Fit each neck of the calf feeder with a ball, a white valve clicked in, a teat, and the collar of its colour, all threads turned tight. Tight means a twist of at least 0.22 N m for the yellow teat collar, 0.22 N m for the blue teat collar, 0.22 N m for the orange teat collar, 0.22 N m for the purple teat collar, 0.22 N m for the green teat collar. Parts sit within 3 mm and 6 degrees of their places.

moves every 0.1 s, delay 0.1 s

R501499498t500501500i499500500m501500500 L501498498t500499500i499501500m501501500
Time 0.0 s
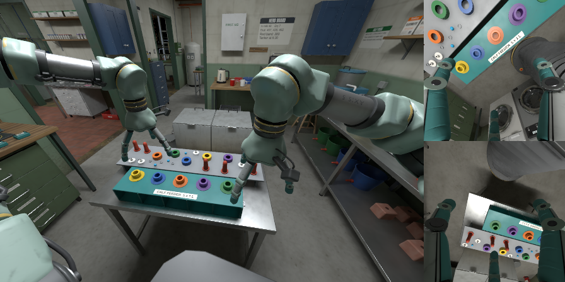C535 R528576311500600500405500532142t500418647i571541647m429541647e593536291 L444579350500600500595500468142t500582647i571459647m429459647e397506298 E519534

R501506498t500509500i492496500m508496500 Lt500491500i492505500m508505500
R501517498t500512500i490494500m510494500 L501496498t500488500i490506500m510506500
R501532499t500511500i491494500m509494500 Lt500489500i490505500m510505500
R501546499t500508499i491495499m509495499 L501496499t500492500i491505500m509505500
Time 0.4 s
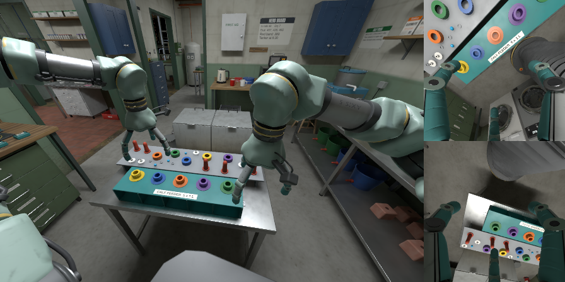C535 R529579311500600500405500532127t500428647i562536647m438536647e593537292 L444579350500600500595500468127t500572647i562464647m438464647e397506298 E519534

R500549499t500506500i491495500m509495500 Lt500494500i490505500m510505500
R500544498t500505500i491495500m509495500 Lt500495500i490506500m510506500
R500531498t500506500i490494500m510494500 Lt500495500i491506500m509506500
Rt500507500i490494500m510494500 Lt500493500i490506500m510506500
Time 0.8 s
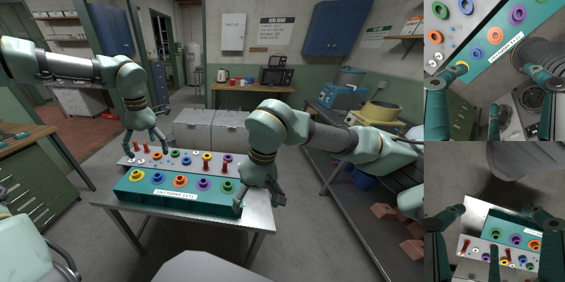C535 R528594311500600500405500532108t500436647i553531647m447531647e594549293 L444578350500600500595500468107t500564647i552470647m448470647e397505298 E519534

Rt500508500i490494500m510494500 Lt500492500i490506500m510506500
Rt500508500i490494500m510494500 Lt500492500i490506500m510506500
Rt500508500i496498500m504498500 Lt500492500i496502500m504502500
Rt500508500i496497500m504497500 Lt500492500i496502500m504502500
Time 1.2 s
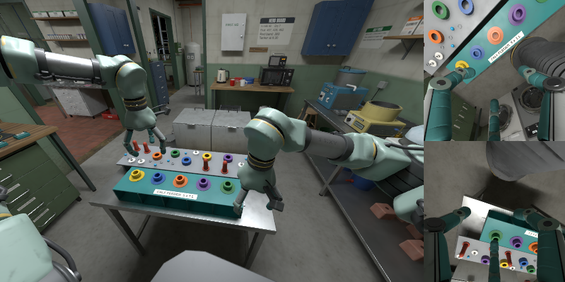C535 R528598311500600500405500532081t500446647i539523647m461523647e595552294 L444578350500600500595500468081t500554647i539477647m461477647e397505298 E519534

Rt500508500i497498500m503498500 Lt500492500i497502500m503502500
Rt500501500 Lt500500499i498501500m502501500
R501498498t500504499i491495498m509495498 L501498497t500496499i492504498m508504498
R501498497t500505500i499499500m501500500 L501497497t500495500i499501500m501501500
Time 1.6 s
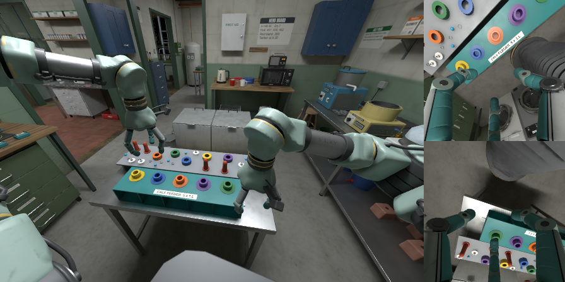C535 R528598311500600500405500532071t500453647i536521647m464521647e595552294 L444578350500600500595500468072t500548647i537479647m463479647e397505298 E519534

Lt500495500
Rt500502500i499500500m501500500 Lt500499500i501499500m499499500
Rt500501500i501501500m499501500 Lt500498500i501499500m499499500
Rt500501500i501501500
hold
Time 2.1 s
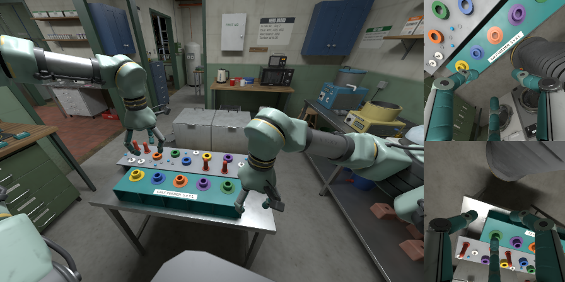C535 R528598311500600500405500532064t500458647i534519646m466520646e595552294 L444578349500600500595500468066t500543646i535480647m465480647e397505298 E519534

hold
Rm499500500 L499498498
L496497498501498500500
L492497498501496500500
L487496498502494500500
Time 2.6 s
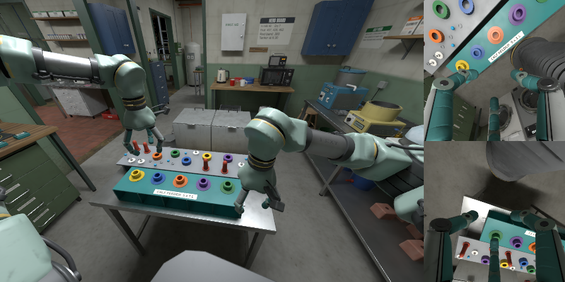C535 R528598311500600500405500532066t500459647i535520647m465520647e595552293 L443578349500600500595500469066t500541646i535480647m465480647e397505297 E519534

L481496498502492499500
L476495497502489499500
L472496496503487499500
L469497495503485498500
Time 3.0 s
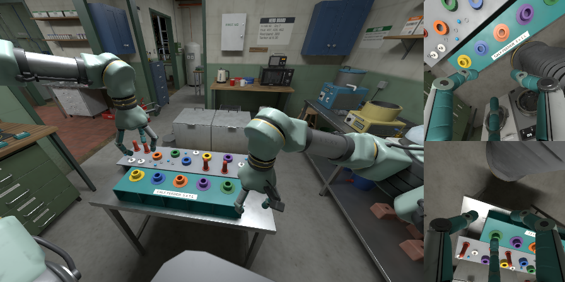C535 R528598311500600500405500532066t500459647i535520647m465520647e595552294 L436577349501600502598499479066t500541646i535480647m465480647e393507294 E519534

L466498494503484497500
L464501493502482497500
L464504492502481496500
L465508491501480495500e472528481
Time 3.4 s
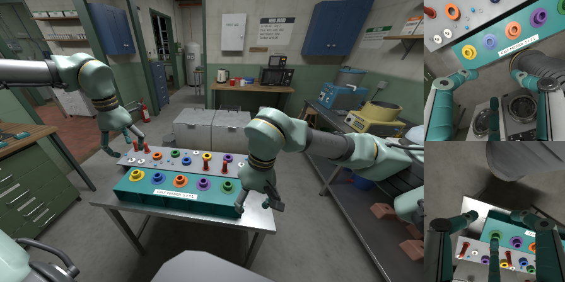C535 R529598311500600500405500532066t500459647i535520647m465520647e595552294 L425577348504600506600496498066t500541646i535480647m465480647e384511287 E519534

L467511490501480494500e472534483
L471516490500480494500e473538485
L476520491500480493500e476540487
L483523492499481493500e479543491
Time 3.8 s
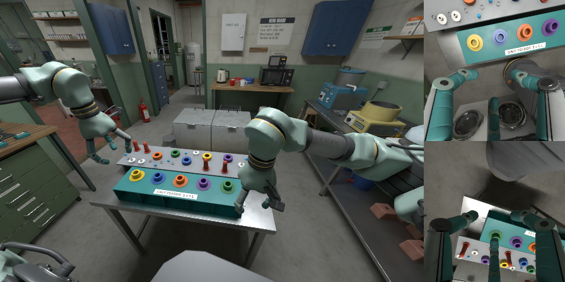C535 R529598311500600500405500532066t500459647i535520647m465520646e595552294 L414581345510599509597488522066t500541646i535480647m465480647e374522279 E519534

L490526494498482492500e482546495
L497528496497483492500e486549501
L505529499497485491500e490551506
L514529501497487492500e495553513
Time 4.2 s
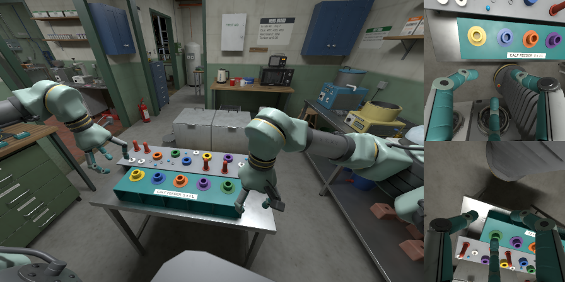C535 R529598311500600500405500532066t500459647i535520647m465520646e596552294 L411591344518598509588480542066t500541646i535480647m465480647e367537276 E519534

L522528504497488492500e499550518
L530525507497490493500
L536521509497492494500e510547530
L542517511497493496500e516543536
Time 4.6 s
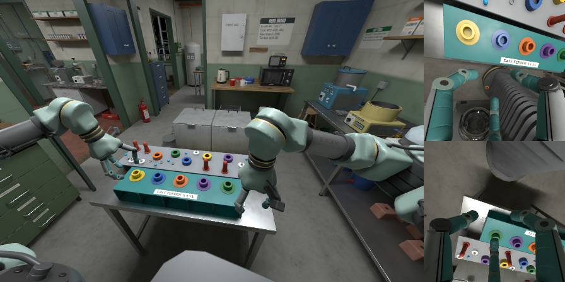C535 R529598311500600500405500532066t500459647i535520647m465520647e596552294 L418600346526596509580474554066t500541646i535480647m465480647e366554281 E519534

L545512511496493497500e520536538
L547508511495492498500e525530541
L547504509493491500500e529521544
L546501507491490502500e533516545
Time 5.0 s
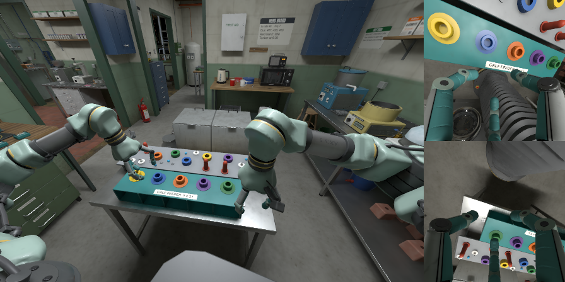C535 R529598311500600500405500532066t500459647i535520647m465520646e596552293 L433605350529596506573474563066t500541646i535480647m465480647e372566292 E519534

L545497505491490505500e534506544
R501498499 L543493503492490506500e536501542
L540490503494490508500e537495540
L537487502495489508500e536491536
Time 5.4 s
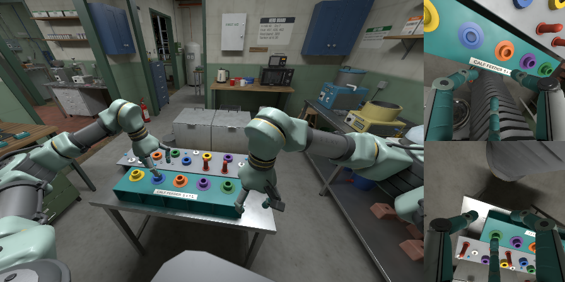C535 R529598311500600500405500532066t500459647i535520647m465520647e595552293 L448604352523597499566485573066t500541646i535480647m465480647e383569307 E519534

L534485502497490509500e535488533
L531483501498490509500e533483529
L527483500499491509500
L523483500500492509500
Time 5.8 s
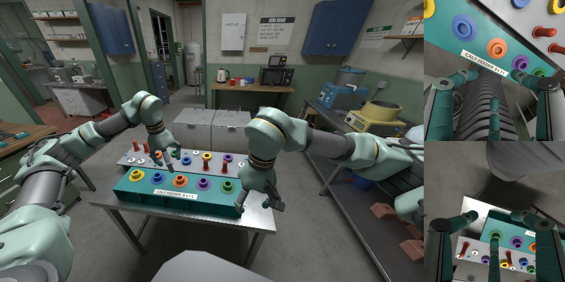C535 R529597311500600500405500532066t500459647i535520647m465520647e595552293 L459600353513599497558495581066t500541646i535480647m465480647e394566318 E519534

L520484499501493508500
L517485499501493507500
L514487499502494506500
L510489499502495505500
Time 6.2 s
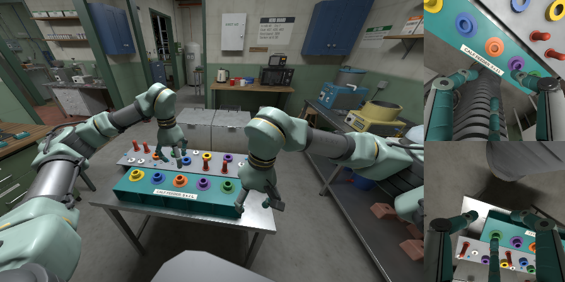C535 R529597311500600500405500532066t500459647i535520647m465520647e595552293 L464595354505600498552499585066t500541646i535480647m465480647e402560325 E519534

L507492498
L504494498501498502500
hold
hold
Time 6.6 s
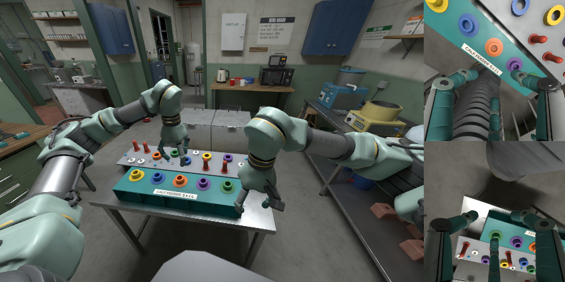C535 R528597311500600500405500532066t500459647i535520647m465520647e595552293 L467593354500600500548500588066t500541646i535480647m465480647e406557327 E519534

hold
L501499499
B502503501
B507510504
B514519509
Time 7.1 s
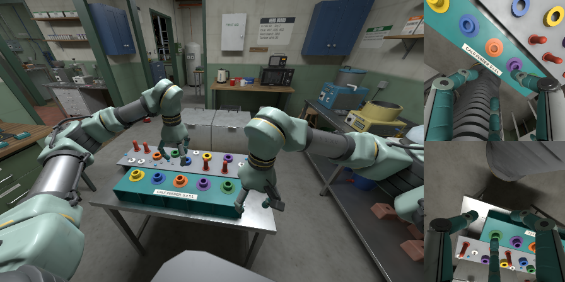C535 R528597311500600500405500532066t500459647i535520647m465520647e595552294 L467592354500600500548500588066t500541646i535480647m465480647e406557327 E519534

B521529513
B527538517
B532545519
B536549522
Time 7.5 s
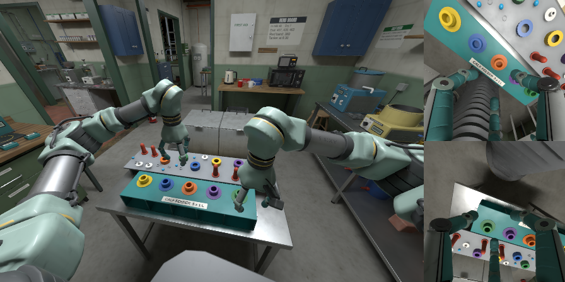C535 R528597312500600500405500532066t500459647i535520647m465520647e596552291 L467593355500600500548500588066t500541646i535480647m465480647e408557326 E519534

B538552523
B538554524
B537553523
R500498497 B535549522
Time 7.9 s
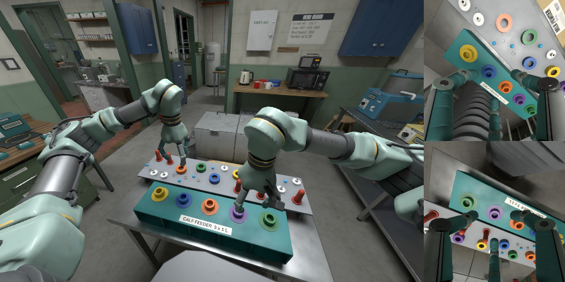C535 R528597311500600500405500532066t500459647i535520647m465520647e597552289 L467593354500600500548500588066t500541646i535480647m465480647e409557324 E519534

B532544520
L503497496 B527538517
B522531513
B515522509
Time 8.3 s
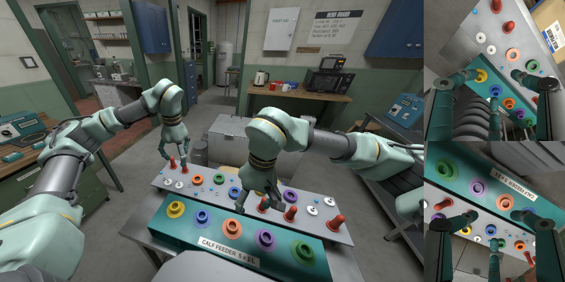C535 R529597310500600499405500532066t500459647i535520647m465520647e598551290 L468593353500600500548500588066t500541646i535480647m465480647e409556324 E519534

B508511505
hold
hold
hold
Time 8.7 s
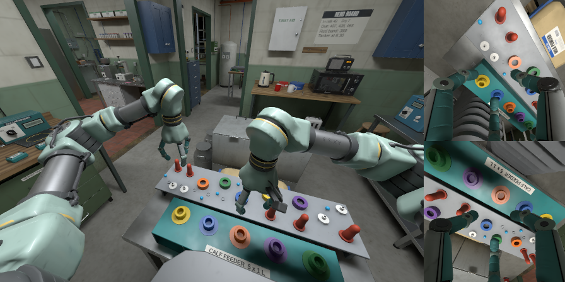C535 R529597310500600500405500532066t500459647i535520647m465520646e597551292 L468593353500600500548500588066t500541646i535480647m465480647e408556326 E519534

hold
hold
hold
L500499499
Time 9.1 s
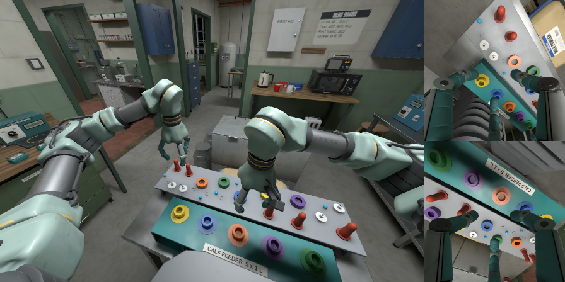C535 R528597311500600500405500532066t500459647i535520647m465520646e594552294 L467592354500600500548500588066t500541646i535480647m465480647e406557327 E519534

hold
hold
R501499498 L501498498 E491507
E469526
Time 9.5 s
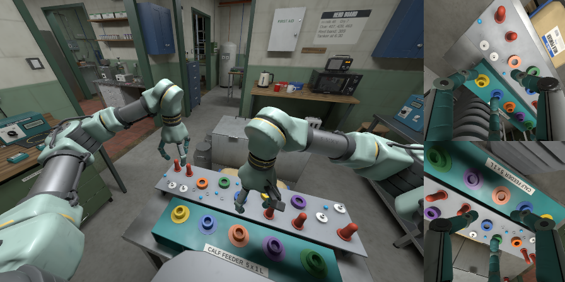C535 R528597311500600500405500532066t500459647i535520647m465520647e595552293 L467592354500600500547500588066t500541646i535480647m465480647e406557327 E519534

E442548
E427561
E434556
hold
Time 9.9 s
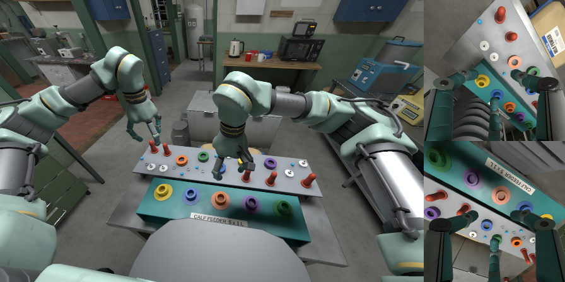C546 R508593316500600500400500510066t500459647i535520647m465520647e577547314 L439588344500600500526500596066t500541646i535480647m465480647e386552304 E506545

hold
hold
hold
hold
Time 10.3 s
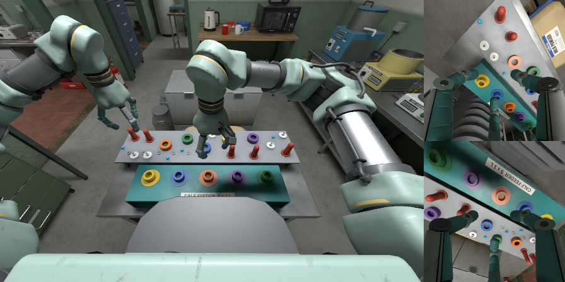C551 R499591318500600500400500499066t500459647i535520647m465520646e568545323 L427586338500600500516500599066t500541646i535480647m465480647e379550293 E500550

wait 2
R500502504500498500500t500507500i494497500m506497500 L497503500t500494500i494503500m506503500
R498506511500496500500t500512500i490494500m510494500 L491507502500499500500t500488500i490506500m510506500e496499495
R494512521500493500500t500512500i490494500m510494500 L482515505t500488500i490506500m510506500
R491518529500491500500t500502499i497498499m503498499 L474521508500498500500t500498499i497502499m503502499
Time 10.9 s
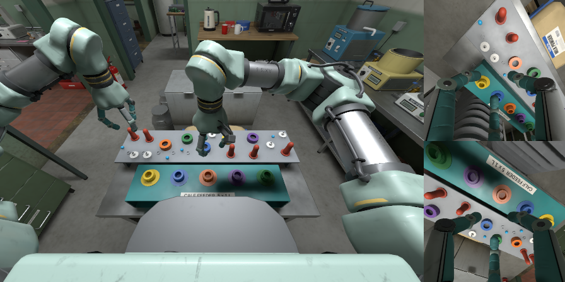C551 R499592320500600500400500497050t500468647i529517647m471517647e567545323 L425588339500600500516500599051t500533647i529483647m471483647e378550292 E500550

R489523538501490500500t500506498i492495497m508495497 L466527510500498500500t500494498i492505497m508505497
R488527544501490501500t500501500i499499500m501499500 L461532511500498500500t500499500i499501500m501501500
R487529548501490501500t500506499i494497499m506497499 L458535512500498500500t500494499i494503499m506503499
R487529549501490501500t500507498i491495497m508495497 L458536512500498501500t500493498i491505497m509505497
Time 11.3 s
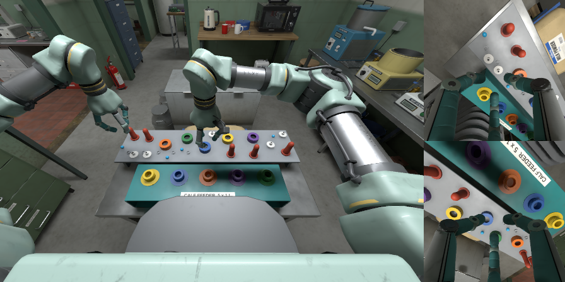C551 R494600333500600499401500485038t500473646i523513645m476513645e564548324 L414597343500600499513501599039t500528646i523487645m477487645e374553287 E500550

R487530550501490500500t500500501i499500500m501500500 L458537512501498501500t500501500i500500501m500500501
R487530549501490500500t500497502i504502502m497502502 L460537511501498501500t500498500i497502499m503502499
R487530549501490500500m495503503 L465536510501498500500t500504502i506497502m494497502
R487530547501490500500 L473533507501498500500i504498502m496498502
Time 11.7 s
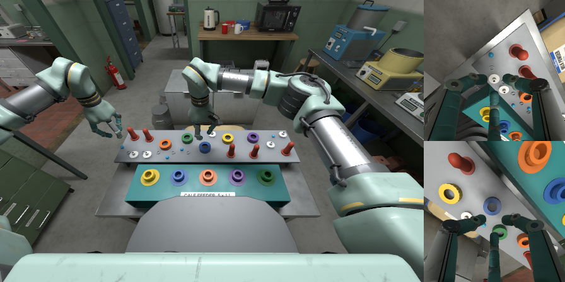C551 R489610350500600499404500474035t500474646i522512646m478513646e556552324 L399610347500600500511500599030t500525645i519489645m481489645e371558283 E500550

R489530542501490500500t500499500 L483527504500498500500
R491527534501490500500 L491520502
R494523523501492501500 L497511500
R497517513501493501500
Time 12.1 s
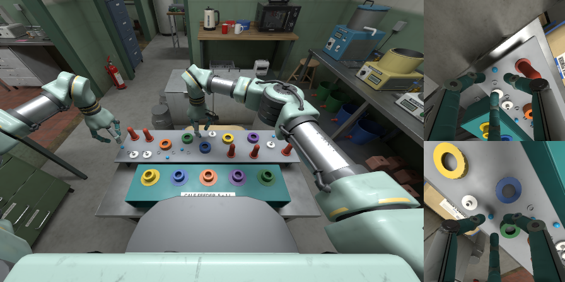C551 R485621364501600499407500462038t500473647i523513646m477513647e544557323 L393620349500600499509501600038t500527646i523487647m477487647e371563281 E500550

R499510505
hold
R501500499
hold
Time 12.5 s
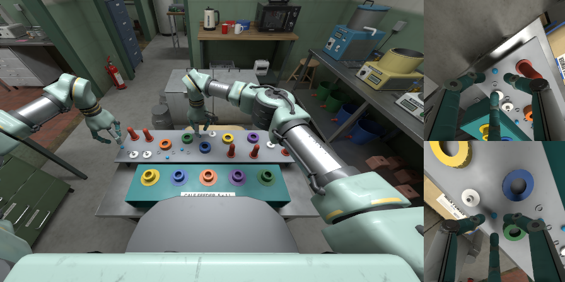C551 R484625367500600500409500458038t500473647i524513647m477513647e540560322 L393621349500600499509500600038t500527646i524487647m476487647e371564281 E500550

hold
R501508499t500505500i496498500m504498500 L501511500t500496501i495503500m505503500
R501516499 L501524500
R501521499t500505500i496498500m504497500 L501531500t500495500i495503500m505503500
R501520499t500505500i496498500m504497500 L501529500t500494500i495503500m505503500
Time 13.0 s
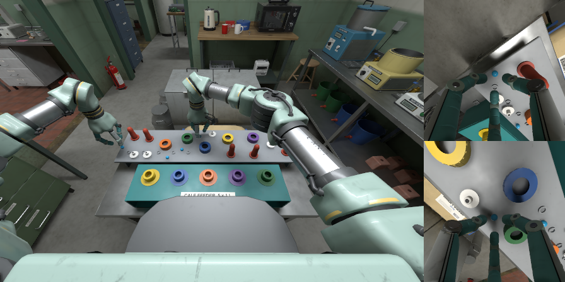C551 R484628367500600500409500458031t500477647i521512647m480512647e539561322 L393626349500600499509501600030t500524647i520489647m480489647e371565282 E500550

R501516498t500505500i496498500m504497500 L501523500t500494500i495503500m505503500
R501511498t500505500i496498500m505498500 L502516499501499500500t500494500i495503500m505503500
R501505498500501500500t500505500i496497500m505498500 L501509499t500494500i495503500m505503500
R501502498500502500500t500505500i496497500m505498500 L501503499501497501500t500494499i495503499m505503499
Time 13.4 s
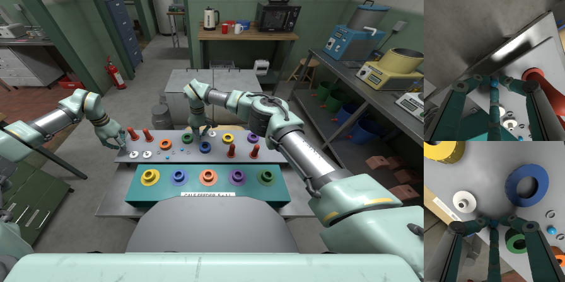C551 R484634367500600500409500458021t500482647i517510647m484509647e538565322 L393633349500600499509501600019t500518647i515492647m485492647e372570282 E500550

R501499498500503500500t500505500i496497500m505497500 L501500499500497501500t500494499i494503499m506503499
R502499498500503500500t500505500i495498500m505497500 L501499499500496500500t500497499i496502498m504502498
R502498499500504500500t500502499i497499498m503498498 L501499499500497500500t500494497i491505495m509505495
Rt500505497i492496495m508495495 L501498499500497500500t500490494i486508491m514508491
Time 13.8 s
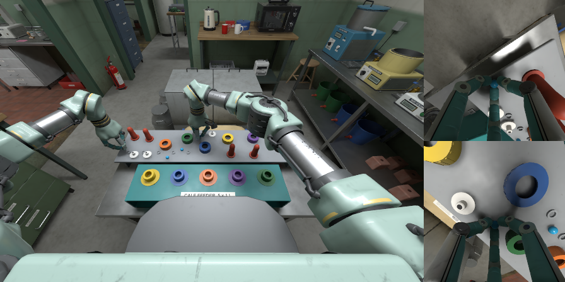C551 R484634367500600500408500461012t500487647i513508648m488507648e538566322 L393634350500600500505500600012t500514647i512493647m488493647e372570282 E500550

R501494499500503500500t500509494i487492492m513492491 L501493499t500489494i485508491m515509491
R501487498t500511494i487492492m514492491 L501486499i486508492
R503475496t500510495 L501474498m514508492
R508466492500499500500m513493493 L505464496
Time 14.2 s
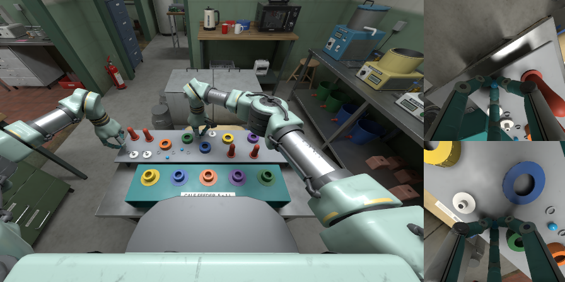C551 R484632367500600500407500464010t500488646i513507646m489506646e538565321 L393632349500600500503500600010t500513646i511494647m489494647e372570281 E500550

R519461484 L520462489
R531461474i487493493 L537467480500501500500
R541467466500499500500 L551479472
R547475460 L558488468
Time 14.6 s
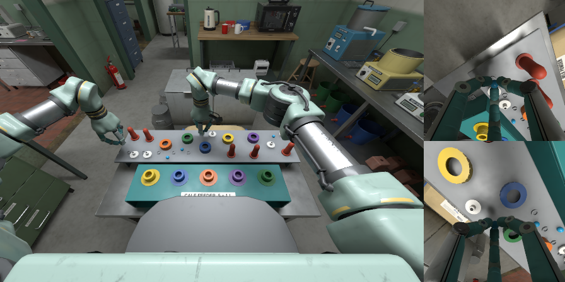C551 R491620362500600500407500463010t500488646i513507646m489507646e548557324 L401621346500600500504500600010t500513646i511494647m489494647e371565281 E500550

R550483458500499500500 L560495467500501500500
R551489457 L561498466e511512512
R551493457499499500500e560503488 L561499466e515514516
R551496456499499500500 L561499466499501499500
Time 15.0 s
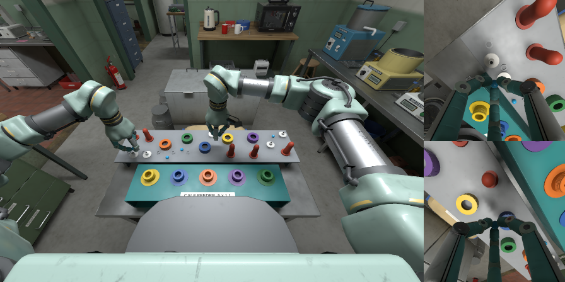C551 R507615349500600501408500462010t500488646i512507646m489507646e570554323 L420620335499600500505500600010t500513646i511494647m489494647e372566283 E500550

R552498456 L561499466
R552499456499499500500 L561499466500502500500
R551499456499499500500 L561498467
R551499456499498500500 L561498467
